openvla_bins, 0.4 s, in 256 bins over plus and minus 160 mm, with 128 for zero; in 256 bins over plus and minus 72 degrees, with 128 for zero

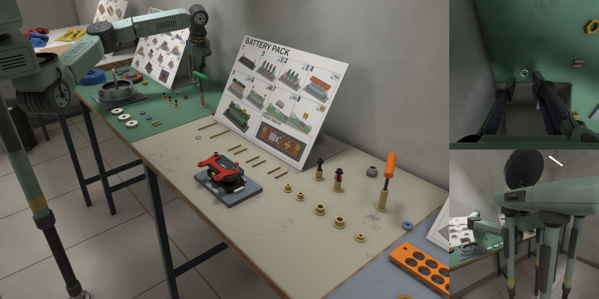R -114 -322 1544, -6 76 65, -82 33 -47, 33. Base. Camera 572, -5 -85 -52

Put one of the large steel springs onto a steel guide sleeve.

130 140 133 128 128 128 69 128 128 128
